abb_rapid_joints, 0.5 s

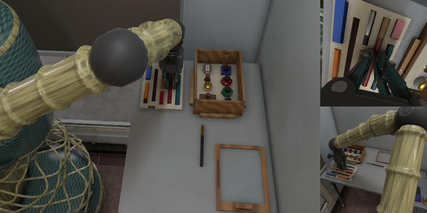R joints 127 8 53 110 -58 -54 -9, 605 124 28, 0 0 -100, 100 -5 0, 14. Torso joints 481. Camera 592 -820 1074, -2 62 -78, 100 1 -1
MoveAbsJ [127.3,7.7,53.3,109.5,-58.1,-54.0,-8.5], vmax, fine, tool0;
g_MoveTo 13.6;
Set_torso [481.3];

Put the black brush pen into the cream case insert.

MoveAbsJ [128.4,8.3,54.1,109.3,-56.6,-55.3,-9.5], vmax, fine, tool0;
g_MoveTo 14.1;
